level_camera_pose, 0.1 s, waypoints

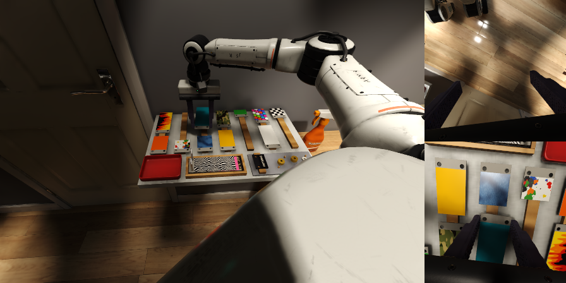R -39 411 491, 0 100 0, -100 0 -1, 55. L -404 207 16, 0 100 0, -76 0 -65, 128. Base. Head -40 46. Camera 462, 0 72 70, 100 0 0
R490603373500600500400500499055 L399552254500600500424500435128 B500500500 E500500

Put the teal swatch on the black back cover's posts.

R490596369500600500403500523044
